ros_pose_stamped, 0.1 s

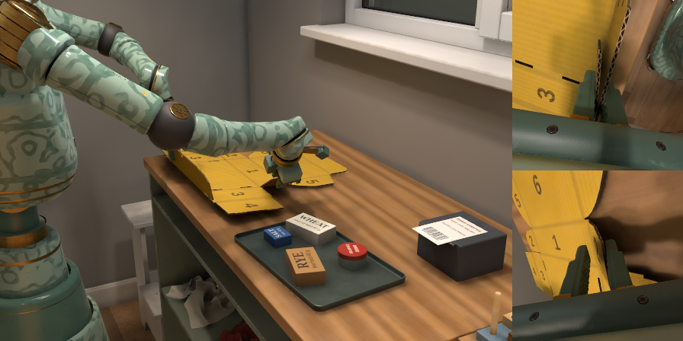R 599 -175 43, 17 66 -73, -1 -74 -67, 20. L 410 59 64, 18 -4 -98, -98 -1 -18, 8. Base. Camera -20 -1463 605, 37 86 -35, 91 -41 -3
right_pose: {position: {x: 0.5987, y: -0.1745, z: 0.0427}, orientation: {x: -0.929, y: 0.034, z: -0.077, w: 0.359}}
right_gripper: {position: 0.0199}
left_pose: {position: {x: 0.4095, y: 0.0586, z: 0.0637}, orientation: {x: -0.707, y: 0.701, z: -0.079, w: 0.050}}
left_gripper: {position: 0.0080}
base: {forward: 0.0000, left: 0.0000, turn_left: 0.000}

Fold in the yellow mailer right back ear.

right_pose: {position: {x: 0.6009, y: -0.1747, z: 0.0433}, orientation: {x: -0.933, y: 0.029, z: -0.064, w: 0.352}}
right_gripper: {position: 0.0079}
left_pose: {position: {x: 0.4075, y: 0.0581, z: 0.0491}, orientation: {x: -0.702, y: 0.704, z: -0.085, w: 0.062}}
left_gripper: {position: 0.0059}
